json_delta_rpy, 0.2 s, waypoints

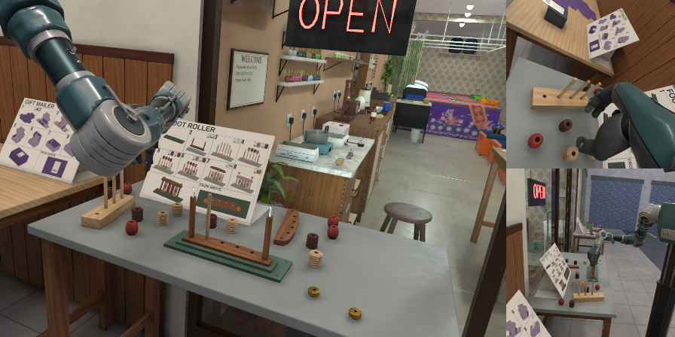R 246 -413 200, 8 2 -100, 92 39 8, 40, tips 15 20 124, 23 74 125, 6 74 125, -10 40 66, -21 39 59. Base. Camera -784 -303 504, 88 -38 -28, -37 -93 9

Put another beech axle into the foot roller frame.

{"arm": {"position": {"x": 46.4, "y": 44.7, "z": -8.3}, "rotation": {"roll": -0.4, "pitch": 2.0, "yaw": 10.5}, "grip": 0.42, "thumb": {"thumb_x": 0.2, "thumb_y": 0.4, "thumb_z": -0.1}, "index": {"index_x": 0.0, "index_y": -0.2, "index_z": 0.0}, "middle": {"middle_x": 0.0, "middle_y": 0.1, "middle_z": 0.0}, "ring": {"ring_x": -0.1, "ring_y": 0.6, "ring_z": -0.8}, "little": {"little_x": 0.3, "little_y": 0.0, "little_z": 0.0}}, "base": {"forward": 0.0, "left": -0.2, "turn_left": 0.0}}
